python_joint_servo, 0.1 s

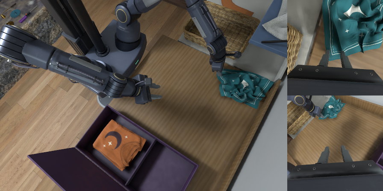R joints -25 7 -18 119 23 29 -55, 445 -98 220, 42 50 -76, 68 -73 -11, 36. L joints 1 49 -6 84 -37 31 36, 614 256 16, 32 8 -94, 23 -97 0, 33. Torso joints 462. Base. Camera 645 -331 944, -31 24 -92, 81 57 -13
right.servo_j([-0.438, 0.130, -0.306, 2.080, 0.404, 0.505, -0.961])
right.gripper.move(0.036)
left.servo_j([0.014, 0.858, -0.097, 1.468, -0.642, 0.533, 0.625])
left.gripper.move(0.033)
torso.move(0.462)
base.move(0.000, 0.000, 0.000)

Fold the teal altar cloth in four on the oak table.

right.servo_j([-0.439, 0.130, -0.306, 2.080, 0.403, 0.506, -0.960])
left.servo_j([0.016, 0.838, -0.080, 1.505, -0.620, 0.572, 0.615])
